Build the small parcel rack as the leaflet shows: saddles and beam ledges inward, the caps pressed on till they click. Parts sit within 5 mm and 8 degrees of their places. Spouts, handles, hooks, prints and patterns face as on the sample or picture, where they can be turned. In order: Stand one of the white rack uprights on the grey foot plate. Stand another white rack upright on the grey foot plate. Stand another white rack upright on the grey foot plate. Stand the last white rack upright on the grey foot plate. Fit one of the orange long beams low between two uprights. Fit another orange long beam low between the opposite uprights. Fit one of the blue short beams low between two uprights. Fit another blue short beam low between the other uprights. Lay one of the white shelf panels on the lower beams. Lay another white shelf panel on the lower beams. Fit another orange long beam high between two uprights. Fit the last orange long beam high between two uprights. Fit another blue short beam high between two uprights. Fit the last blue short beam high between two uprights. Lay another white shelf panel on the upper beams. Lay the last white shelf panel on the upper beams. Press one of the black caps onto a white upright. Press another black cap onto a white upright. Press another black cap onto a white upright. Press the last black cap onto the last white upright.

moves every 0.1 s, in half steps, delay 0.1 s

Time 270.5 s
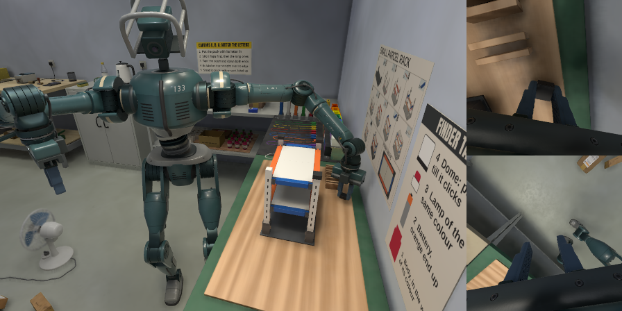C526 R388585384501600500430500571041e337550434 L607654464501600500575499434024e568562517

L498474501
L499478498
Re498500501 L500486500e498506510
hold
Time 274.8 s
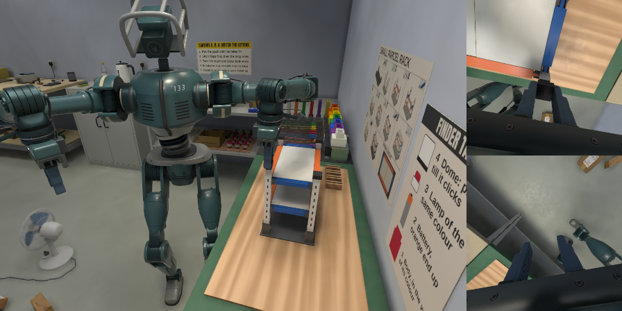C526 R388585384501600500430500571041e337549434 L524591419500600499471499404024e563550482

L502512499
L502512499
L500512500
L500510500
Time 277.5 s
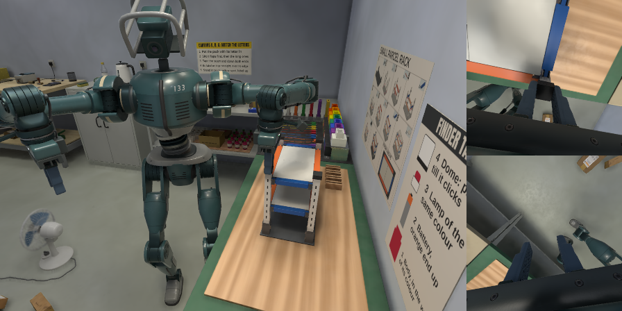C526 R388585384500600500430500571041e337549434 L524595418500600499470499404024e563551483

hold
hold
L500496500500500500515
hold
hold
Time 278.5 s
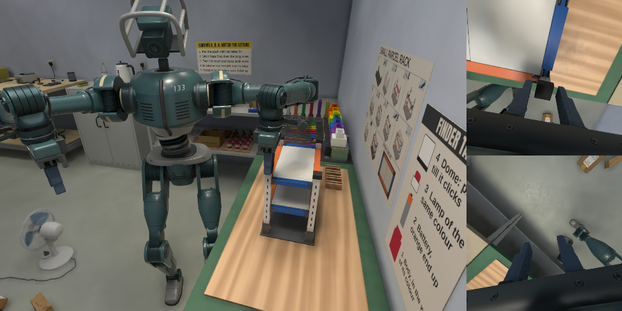C526 R388585384500600500430500571041e337549434 L524594419500600499470499404039e563551483

L495468513
L487462531500500500540
L477464559500500500540
L468468580500500500540
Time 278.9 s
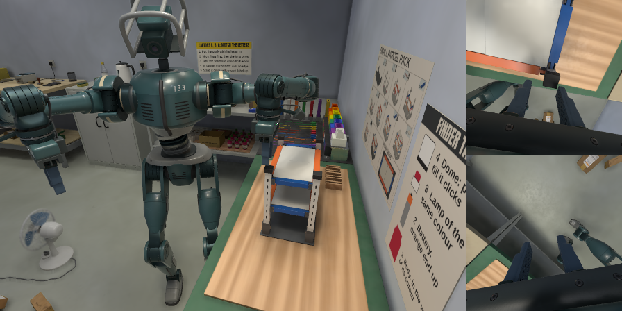C526 R388585384501600500430500571041e337549434 L522587423500600499470499404044e563550484

L467472592e513498547
L466472596e510496546
L464468595
L466462594
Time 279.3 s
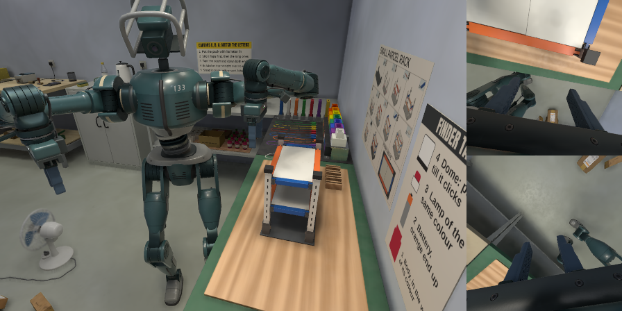C526 R388585384501600500430500571041e337549434 L514579446500600498470498404080e566549495

L467460587
L468460580
L477470559502498499500
L486480538
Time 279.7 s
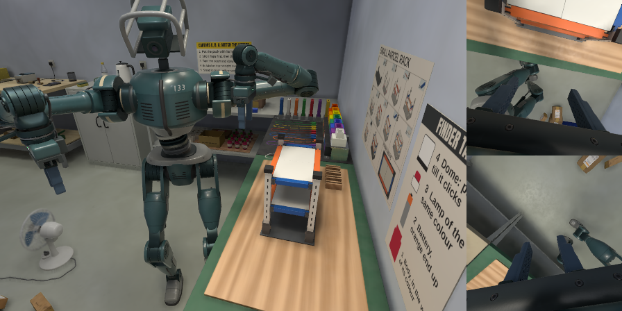C526 R388585384501600500430500571041e337549434 L508571463501600498471498404080e567548499

L492490518
hold
hold
hold
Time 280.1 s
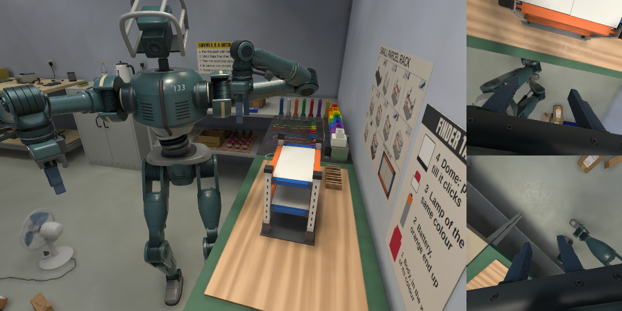C526 R388585384500600500430500571041e337549434 L507570466501600499471499404080e567547499

hold
hold
hold
hold
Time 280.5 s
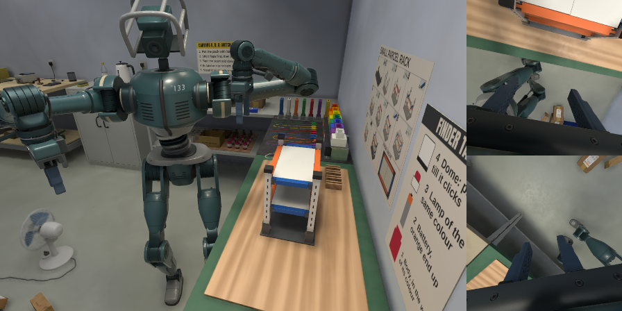C526 R388585384500600500430500571041e337549434 L507570466501600499471499404080e567547499

hold
hold
hold
hold
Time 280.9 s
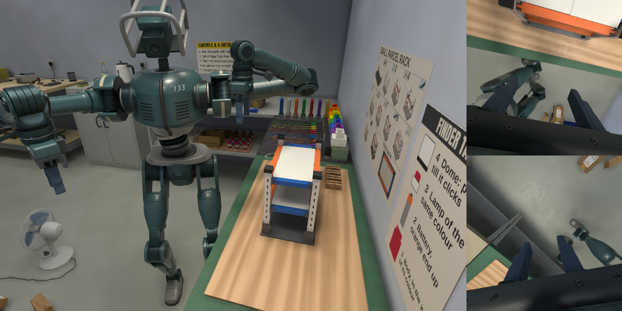C526 R388585384501600500430500571041e337549434 L507570466501600499471499404080e567547499

done
